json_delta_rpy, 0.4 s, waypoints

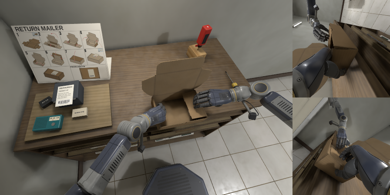R 468 -115 886, 23 44 -87, -3 89 45, 43, tips 15 19 124, 21 77 125, 4 76 125, -12 76 122, -28 78 109. L 491 103 847, 64 -12 -76, 7 99 -10, 16, tips 15 -31 125, 21 -61 125, 4 -62 126, -13 -62 122, -27 -64 109. Base. Camera 239 217 1473, 48 -12 -87, -20 -98 2

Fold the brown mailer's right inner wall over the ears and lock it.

{"right": {"position": {"x": 8.5, "y": 2.4, "z": -15.4}, "rotation": {"roll": -11.3, "pitch": -12.6, "yaw": -2.5}, "grip": 0.43, "thumb": {"thumb_x": 0.1, "thumb_y": -0.3, "thumb_z": 0.0}, "index": {"index_x": 0.0, "index_y": -3.0, "index_z": 0.0}, "middle": {"middle_x": 0.0, "middle_y": -0.6, "middle_z": 0.0}, "ring": {"ring_x": 0.0, "ring_y": -0.1, "ring_z": 0.0}, "little": {"little_x": 0.1, "little_y": -0.1, "little_z": 0.0}}, "left": {"position": {"x": 0.3, "y": -0.2, "z": -0.4}, "grip": 0.13, "thumb": {"thumb_x": 0.9, "thumb_y": -2.7, "thumb_z": -0.2}, "index": {"index_x": 0.0, "index_y": -0.1, "index_z": 0.0}, "middle": {"middle_x": -0.7, "middle_y": 0.3, "middle_z": 0.0}, "ring": {"ring_x": 0.0, "ring_y": -0.1, "ring_z": 0.0}, "little": {"little_x": -0.1, "little_y": 0.0, "little_z": 0.0}}, "base": {"forward": 0.0, "left": -0.1, "turn_left": 0.0}}
